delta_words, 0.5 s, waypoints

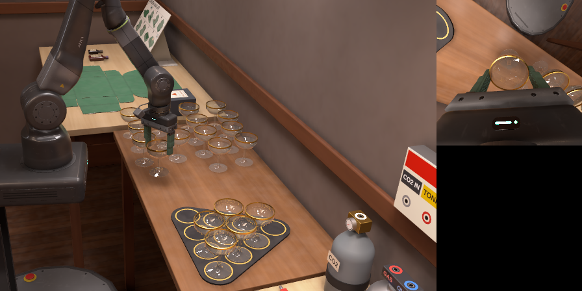R -145 784 1512, 0 100 0, -83 0 56, 79. Base. Camera 908, 3 45 89, 100 -6 0

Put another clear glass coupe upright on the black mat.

R right 141 up 16 near 117 ccw 10 close 4 B500500500
